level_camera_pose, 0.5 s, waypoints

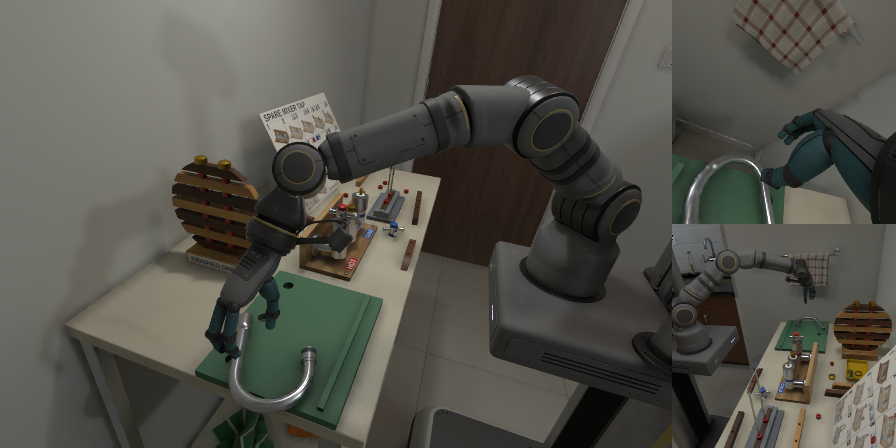R -85 357 336, 5 100 -3, -66 1 -75, 47, tips 13 10 104, 19 69 106, 5 69 105. Base. Camera 493, 3 49 87, 100 -6 0
R479589334505600497434501425047t500500500i500500500m500500500 B500500500

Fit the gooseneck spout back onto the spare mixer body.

R477605330504600497434501425047t499500501
